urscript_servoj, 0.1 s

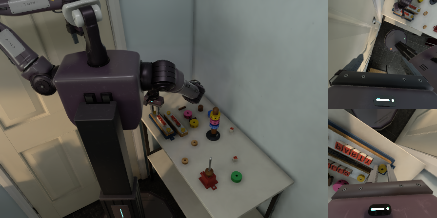R joints 33 29 -55 81 -78 -46 145, 429 -144 49, 0 0 -100, 40 91 0, 24. L joints -9 146 58 122 -76 64 122, 323 140 584, 0 0 -100, -70 -71 0, 110. Torso joints 903. Base. Camera -788 -274 1227, 72 5 -69, 1 -100 -5
servoj([0.5735, 0.5096, -0.9531, 1.4157, -1.3691, -0.8109, 2.5268]) # right
rq_move(200) # right
servoj([-0.1535, 2.5549, 1.0152, 2.1253, -1.3235, 1.1249, 2.1294]) # left
rq_move(0) # left
set_torso([0.903])
set_base([0.000, 0.000, 0.0000])

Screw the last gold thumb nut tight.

servoj([0.5288, 0.4834, -0.8750, 1.4022, -1.3916, -0.8628, 2.8511]) # right
rq_move(177) # right
set_base([0.000, 0.000, -0.0001])
